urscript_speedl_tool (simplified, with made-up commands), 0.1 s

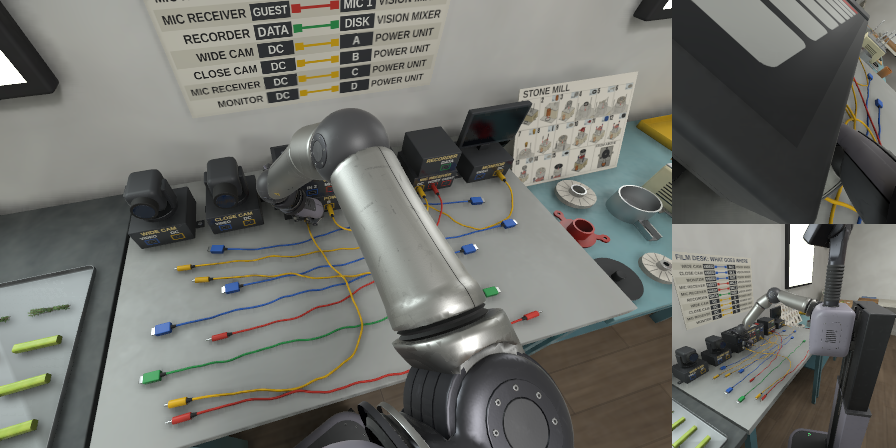R -80 617 498, -24 96 14, 95 20 25, 1, tips 13 29 89, 15 48 92, 5 37 53, -8 35 47. Base. Head -35 52. Camera 631, 0 79 62, 100 0 0

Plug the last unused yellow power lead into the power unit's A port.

speedl(in_tool([0.001, -0.022, 0.003, 0.00, 0.00, 0.00]), a=5)
rq_move(254)
set_thumb([0.000, 0.000, 0.000])
set_index([0.000, 0.000, 0.000])
set_middle([0.000, 0.000, 0.000])
set_ring([0.000, 0.000, 0.000])
set_base([0.000, 0.000, 0.00])
set_head([0.00, 0.00])
